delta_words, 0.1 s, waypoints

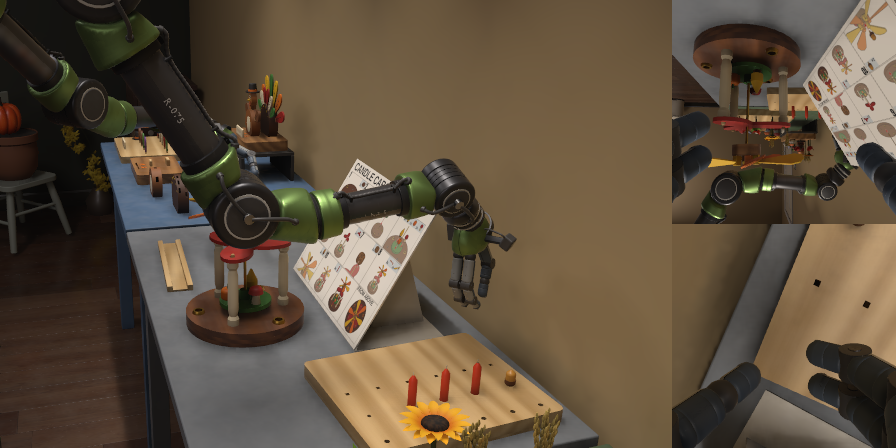R 271 549 1264, 16 99 1, -61 11 -78, 28, tips 0 -23 145, 12 22 146, -12 22 147. L -225 463 1716, 38 51 -77, 91 -9 40, 90, tips 0 54 145, 12 -53 146, -12 -53 146. Base. Camera 685, 1 32 95, 100 -3 0

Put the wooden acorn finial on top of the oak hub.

R right 14 down 20 near 39 tipaway 1 cw 11 tipleft 3t500501500i500500500m500500500 L down 1 open 1t500500500i500500500m500500500 B500500500
